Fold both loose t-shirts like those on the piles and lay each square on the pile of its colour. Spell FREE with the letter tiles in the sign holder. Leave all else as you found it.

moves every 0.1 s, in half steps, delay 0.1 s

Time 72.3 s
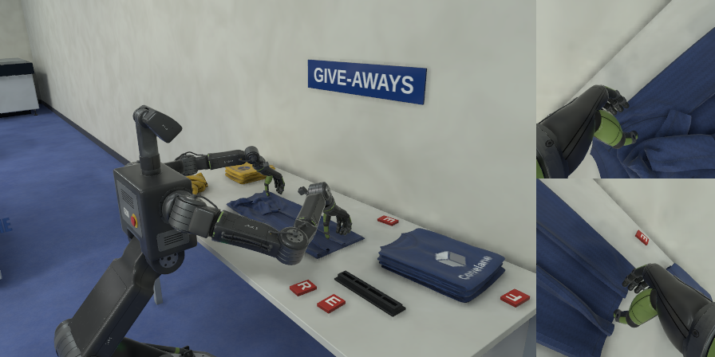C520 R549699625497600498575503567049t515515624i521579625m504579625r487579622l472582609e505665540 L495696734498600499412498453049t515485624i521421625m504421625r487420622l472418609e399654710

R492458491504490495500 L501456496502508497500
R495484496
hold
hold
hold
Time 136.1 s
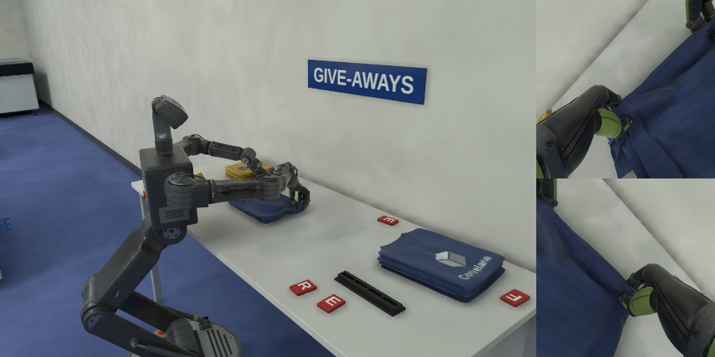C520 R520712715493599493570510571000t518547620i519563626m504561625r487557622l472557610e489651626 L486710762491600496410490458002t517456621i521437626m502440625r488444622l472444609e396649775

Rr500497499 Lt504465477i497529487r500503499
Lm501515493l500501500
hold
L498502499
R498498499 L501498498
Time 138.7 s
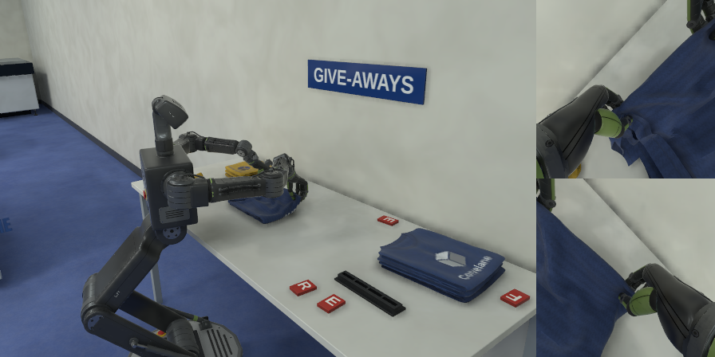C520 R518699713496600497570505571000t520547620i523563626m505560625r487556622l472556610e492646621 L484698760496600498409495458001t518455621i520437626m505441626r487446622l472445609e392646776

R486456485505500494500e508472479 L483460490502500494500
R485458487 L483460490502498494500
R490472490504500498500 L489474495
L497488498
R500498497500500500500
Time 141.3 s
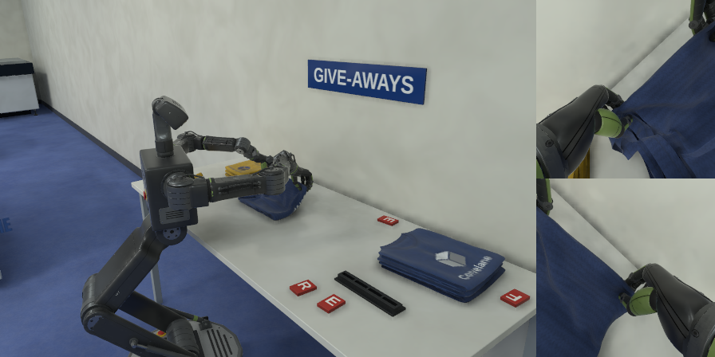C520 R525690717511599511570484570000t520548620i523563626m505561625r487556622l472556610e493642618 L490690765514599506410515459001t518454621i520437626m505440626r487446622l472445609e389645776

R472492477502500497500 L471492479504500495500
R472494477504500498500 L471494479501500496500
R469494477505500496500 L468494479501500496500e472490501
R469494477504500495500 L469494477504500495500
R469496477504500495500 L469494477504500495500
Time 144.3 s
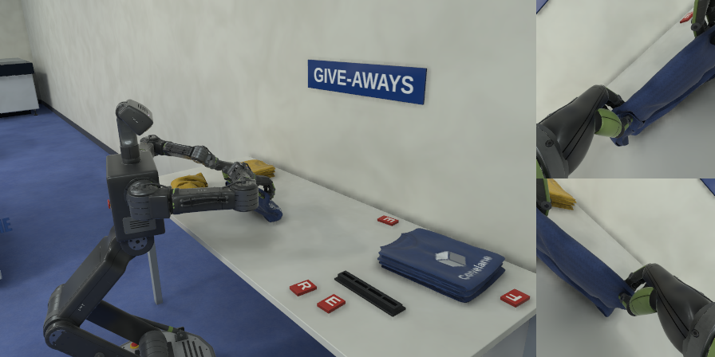C520 R481687686518597519568474568000t520548620i523563626m505561625r487556622l472556610e470643586 L447686734524597511412526459001t518454621i520436626m505440626r487446622l472445609e349644758

B449485500
B457487500
B467491500
B480495500
B492498500
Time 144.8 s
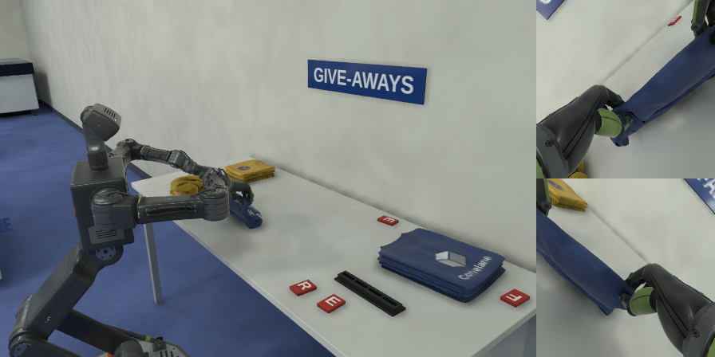C520 R461687672519596519568474568000t520548620i523563626m505561625r487556622l472556610e448643571 L426686719524596511412526459001t518454621i520436626m505440626r487446622l472445609e328644743

hold
hold
hold
hold
hold
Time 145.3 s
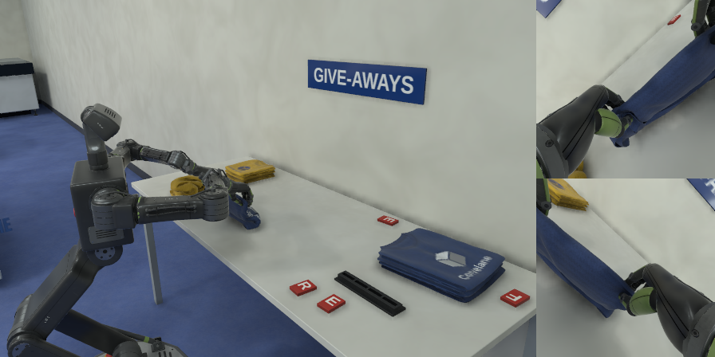C520 R461688672518597518568474568000t520548620i523563626m505561625r487556622l472556610e446643569 L427687720523597511412526459001t518454621i520436626m505440626r487446622l472445609e326644742

hold
hold
hold
hold
hold
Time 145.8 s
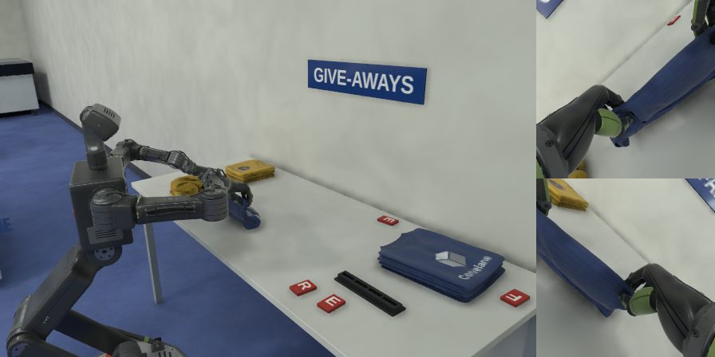C520 R461688672518597519568474568000t520548620i523563626m505561625r487556622l472556610e446643569 L426687719523597511412526459001t518454621i520436626m505440626r487446622l472445609e326644742

hold
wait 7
R506480502 L505480504
R514464508 L513466509
R517458510 L516460512
R517460510 L518460513
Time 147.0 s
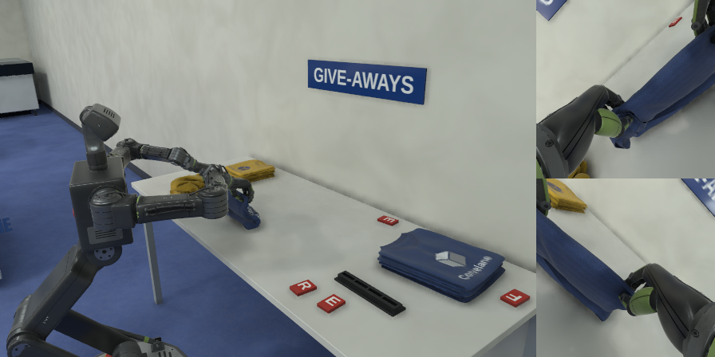C520 R463683673518597518568474568000t520548620i523563626m505561625r487556622l472556610e446641570 L428683721523597511412526459001t518454621i520436626m505440626r487446622l472445609e327643742

R519462511 L518462513
R520464510 L518464513
R520466510 L518464513
R519466511 L519466511
R519468511 L518468513
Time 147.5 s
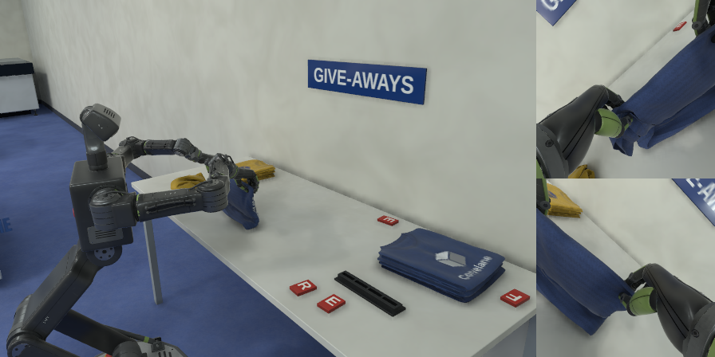C520 R468674677518597518568474568000t520548620i523563626m505561625r487556622l472556610e445636573 L433673725523597511412526459001t518454621i520436626m505440626r487446622l472445609e331642742

R522468511e495480514 L519468514
R522470511 L522470514
R521472513 L522470514
R522474514 L522472514
R523472512 L522472514
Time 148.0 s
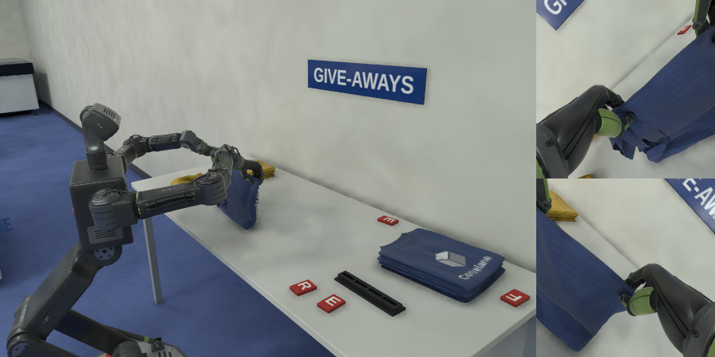C520 R474667682518597518568474568000t520548620i523563626m505561625r487556622l472556610e444632578 L439666729523597511412526459001t518454621i520436626m505440626r487446622l472445609e336640742

R523474512 L522474514
R522478514 L521478513
R514486508 L513484509
hold
hold
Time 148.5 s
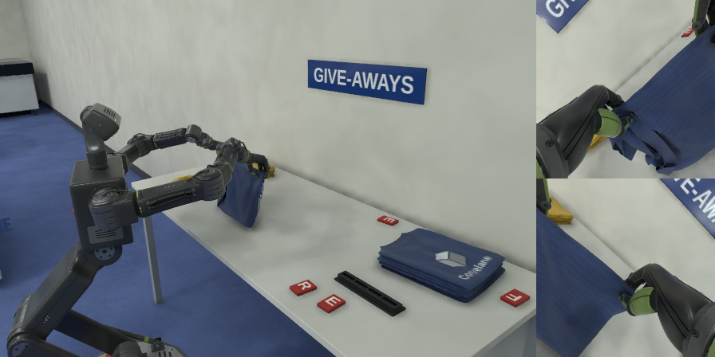C520 R480662685518597518568474568000t520548620i523563626m505561625r487556622l472556610e442630583 L445661733523597511412525459001t518454621i520436626m505440626r487446622l472445609e341639741

hold
hold
hold
hold
hold
hold
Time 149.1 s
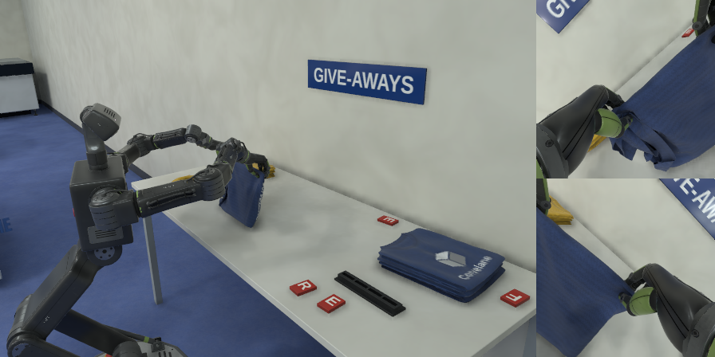C520 R480662685518597518568474568000t520548620i523563626m505561625r487556622l472556610e442630583 L444661733523597511412526459001t518454621i520436626m505440626r487446622l472445609e341639741

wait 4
R498488496 L497488498
R498478496 L497478498
R498474496 L500474497
R498474496 L500474497
R500474497 L498474499
R500474497 L498474499
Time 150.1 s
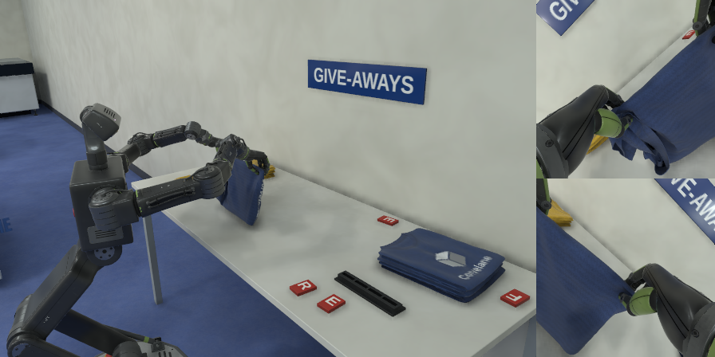C520 R479658685518597518568474568000t520548620i523563626m505561625r487556622l472556610e442628583 L444657733523597511412526459001t518454621i520436626m505440626r487446622l472445609e342638741

R498476496 L498476496
R498478496 L498476496
R498484496
L498492499
L498496499
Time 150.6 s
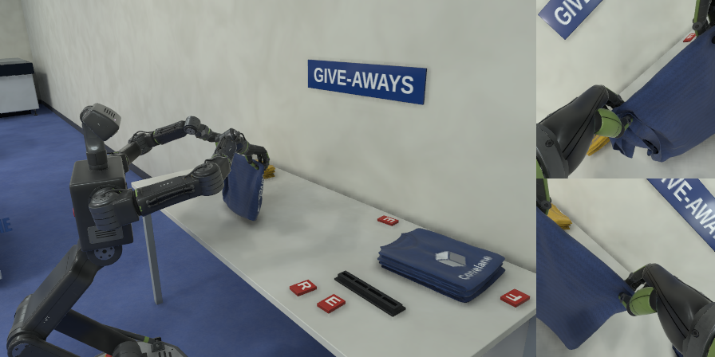C520 R479653685518597518568474568000t520548620i523563626m505561625r487556622l472556610e441626584 L444652733523597511412526459001t518454621i520436626m505440626r487446622l472445609e343636741

R500498497
hold
hold
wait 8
R505492479501502498500 L510492483501502498500e508494499
R513486462501504498500 L521486468501504498500e524486495
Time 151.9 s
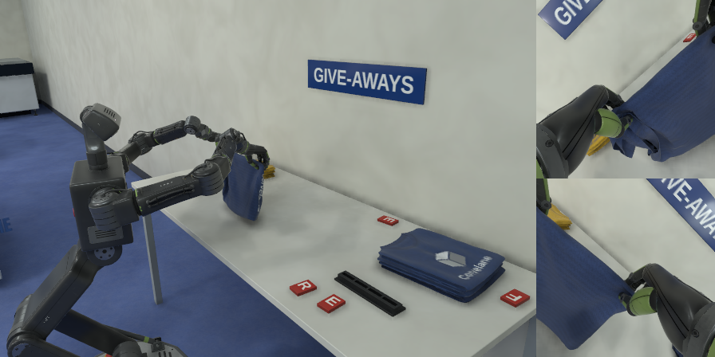C520 R479653685518597518568474568000t520548620i523563626m505561625r487556622l472556610e441626584 L444652733523597511412526459001t518454621i520436626m505440626r487446622l472445609e343636741

R517484453501506498500e508488466 L527482460501506498500e530490493
R515484456501506498500 L526484462501506498500
R514484458501506498500 L524484463501506496500
R512484459501506498500 L523484465501504496500
R514484458502506497500 L523484465501504496500
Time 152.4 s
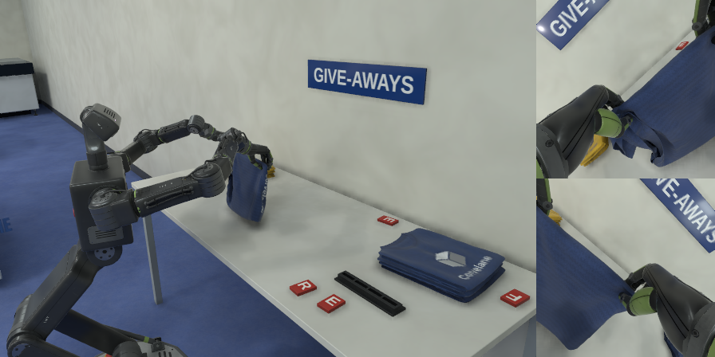C520 R484650675521596518571472565000t520548620i523563626m505561625r487556622l472556610e443624575 L451649724526596510411528464001t519454621i520436627m505440626r487446622l472445609e350634739

R515484456502506497500 L524484463501506498500
R515486456501506498500 L526484462501506498500
R514486458501506498500 L526484462502506497500
R514484458501506498500 L524486463501506496500
R514484458501506498500e499492467 L523486465500506497500
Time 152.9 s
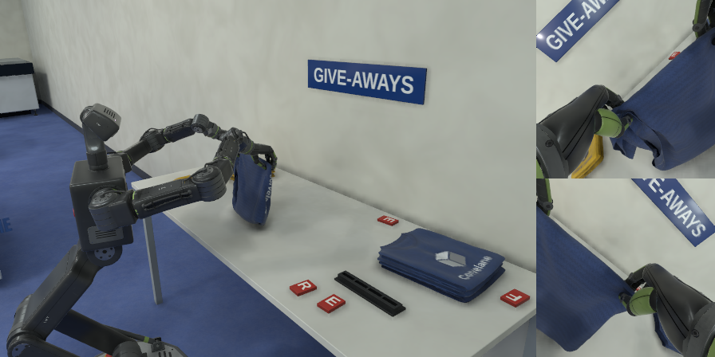C520 R488647664524595519574470560000t520548620i523563626m505561625r487556622l472556610e445624566 L459645715528595510410530469001t519454621i520436627m505440626r487446622l472445609e359632737

R512484459501504498500 L524484463500506497500
R514486458501504498500 L524482463501504496500e528488486
R514484458502506497500 L524484463502504497500
R514484458502506497500 L524486463502506497500
R514486458501506498500 L524486463500506497500
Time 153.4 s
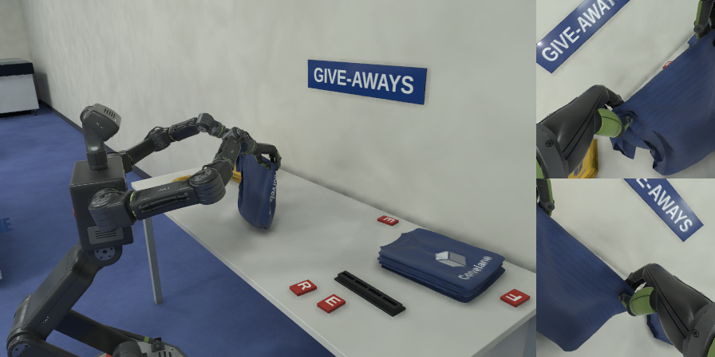C520 R492643654527595519576467556000t520548620i523563626m505561625r487556622l472556610e445622557 L466642706531595509409532473001t519454621i520436627m505440626r487446622l472445609e367630733

R514486458501506498500 L524484463500506497500
R515484459501506498500 L524484463502506497500
R514484458501506498500 L524484463502506497500
R514486458501506498500 L524484463500506497500
R514486458502506497500e494496471 L523484465500506497500
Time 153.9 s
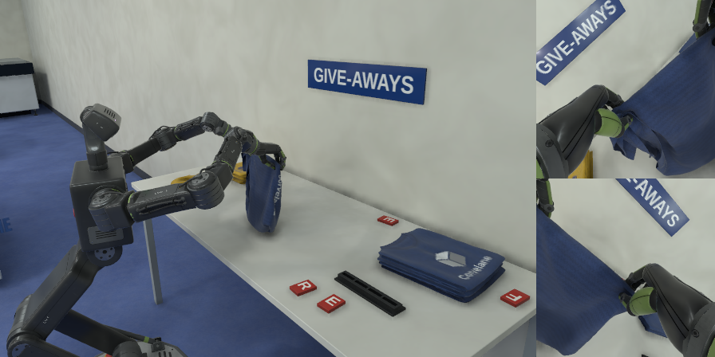C520 R497640643529594518579466551000t520548620i523563626m505561625r487556622l472556610e444623549 L474639697534594508409534479001t519454621i520436627m505440626r487447622l472445609e375628728

R515486459502506497500 L523486465501504496500
R512484459501506498500 L523486465501504496500e528486476
R512484459501506498500 L525484466500506497500
R513486462501506498500 L524486468500506497500
R508492476 L513490479r500501500
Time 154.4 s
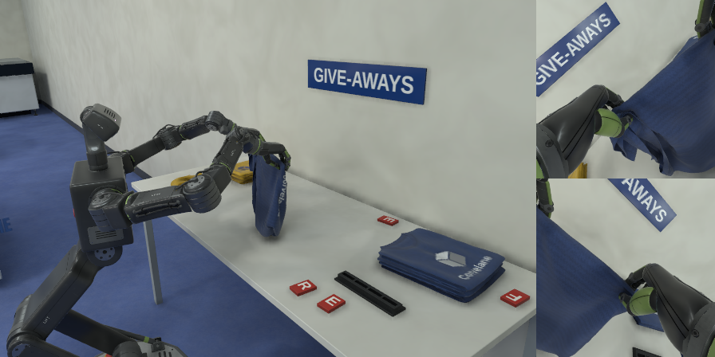C520 R501636632532593518581463546000t519548620i523563626m505561625r487556622l472556610e442622541 L481635687536593506408537484000t519454621i520436627m505440626r487447622l472445609e382625722

R502494491
L496496502501500498500
hold
hold
hold
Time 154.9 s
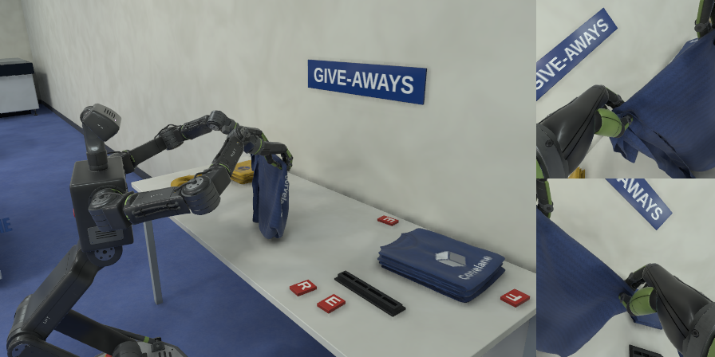C520 R503635629532593518581463545000t519548620i523563626m505561625r487556622l472556610e442622540 L483634685537593506409538485000t519454621i520436627m505440626r487447622l472445609e384625720

hold
R497498500
hold
hold
L497498500
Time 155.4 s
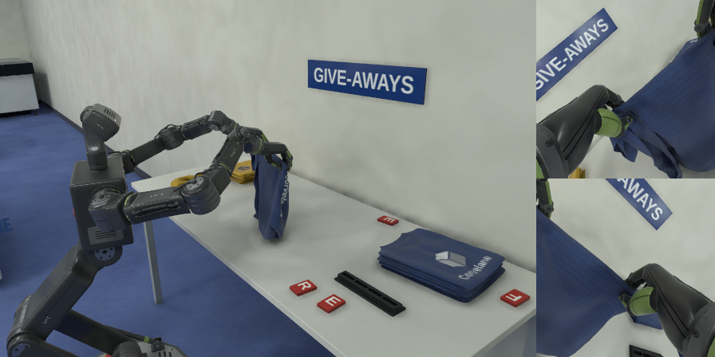C520 R503635629532593518581463545000t519548620i523563626m505561625r487556622l472556610e442622540 L483634685537593506409538485000t519454621i520436627m505440626r487447622l472445609e384625720

hold
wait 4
B501497501
B503492503
B506486505
B509481506
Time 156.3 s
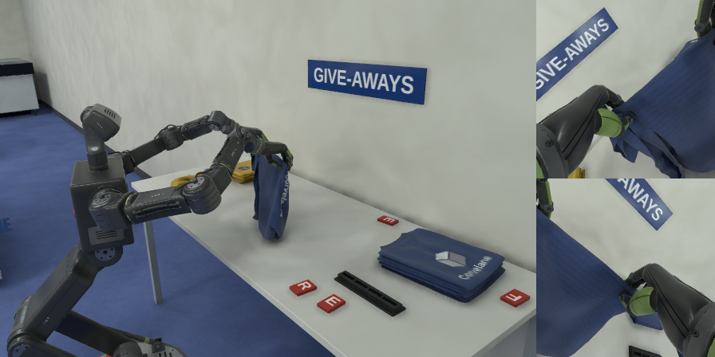C520 R503635629532593518581463546000t519548620i523563626m505561625r487556622l472556610e443622539 L484634685537593506409538485000t519454621i520436627m505440626r487447622l472445609e384625719

L502498494 B512475508
B514470510
R498498496 B516465512
R497496498501500498500 B518461513
R498496496 B520456515
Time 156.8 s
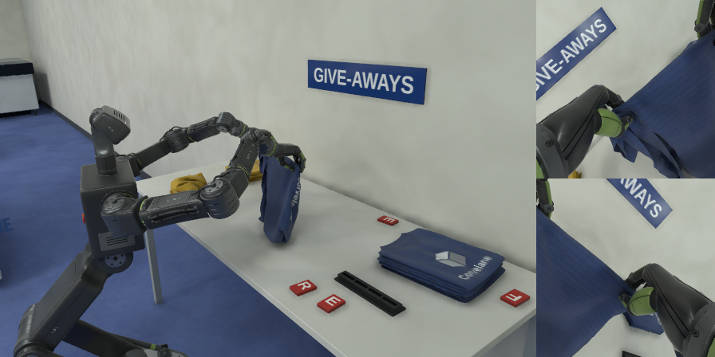C520 R515636623532593519579463549000t520548620i523563626m505561625r487556622l472556610e457622531 L493635677537593508409538481000t519454621i520436627m505440626r487447622l472445609e392625709

B522452516
B524448517
B526444518
B527441520
B528439521
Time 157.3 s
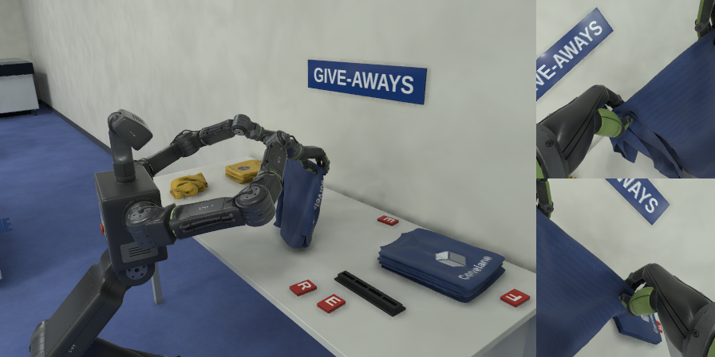C520 R535635612531593521576462554000t520548620i523563626m505561625r487556622l472556610e482622518 L510635665536593510411538476000t519454621i520436627m505440626r487447622l472445609e406625692

B529437521
B530435522
B531434523
B532433523
B531433522
